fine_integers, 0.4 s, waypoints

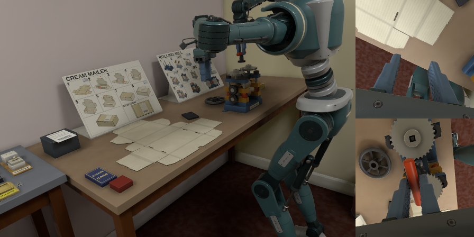R 334 -7 278, -1 -1 -100, -100 1 1, 15. L 306 318 230, -1 -1 -100, 27 -96 1, 42. Base. Camera -399 1211 471, 67 -66 -34, -73 -68 -10
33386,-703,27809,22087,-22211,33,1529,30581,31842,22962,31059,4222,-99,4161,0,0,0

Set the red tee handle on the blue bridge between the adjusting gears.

32541,56,24777,22079,-22214,10,0,30586,31843,22948,31056,4220,-100,4161,-12,18,-4
